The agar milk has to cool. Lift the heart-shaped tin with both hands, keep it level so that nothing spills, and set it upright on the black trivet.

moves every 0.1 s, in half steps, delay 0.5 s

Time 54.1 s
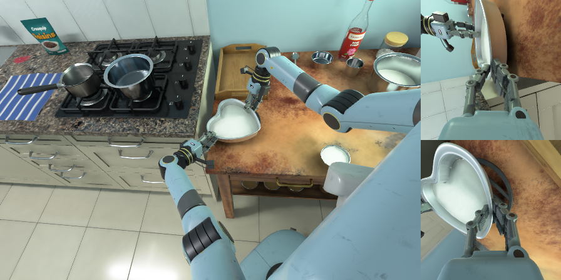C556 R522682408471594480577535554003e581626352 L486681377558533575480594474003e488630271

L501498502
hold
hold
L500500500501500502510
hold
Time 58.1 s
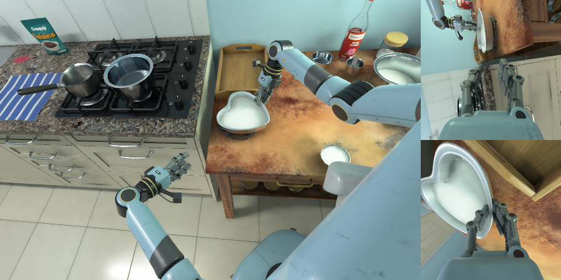C556 R533682417470594482580535549003e588624357 L463668345558534574479594473034e482642242

hold
R500498500499500503510
R500498500499500503506
R502498499500500500500
hold
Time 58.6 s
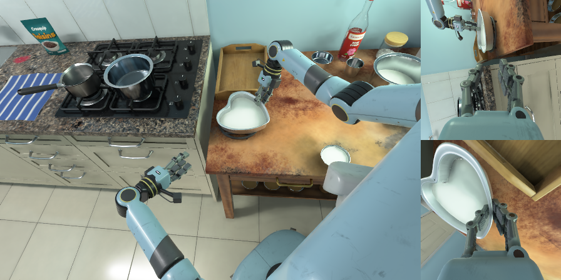C556 R533682417470594482580535549003e588624357 L463668345558534574479594473034e482642242

R502500499500500500510
hold
hold
hold
R499500498500500500508
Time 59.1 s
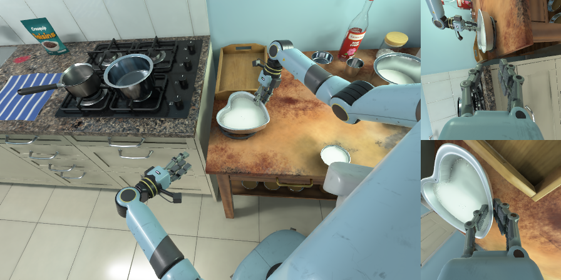C556 R533682417470594482579535549012e588624357 L463668345558534574479594473034e482642242

hold
R500498500
R504486503
R510470506
R515456508
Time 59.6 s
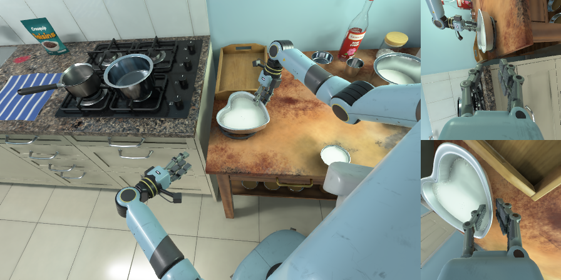C556 R533682417470594482579535549022e588624357 L463668345558534574479594473034e482642242

R514450511501500502500
R492450520502504513500
R465452532504508529500
R437454544506514542500
R423454551508518550500
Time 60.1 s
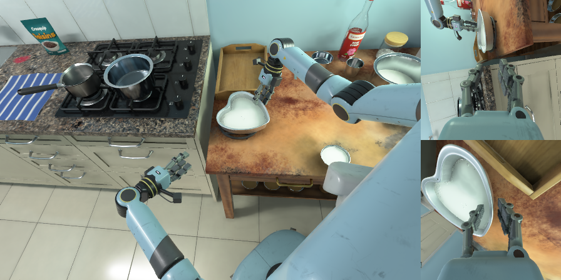C556 R534680417470594482579535549030e589624357 L463668345558534574479594473034e482642242

R417448556511522553500
R418444560512526554540
R423438564511530553540
R431436567512532550540
R437434570511534548540
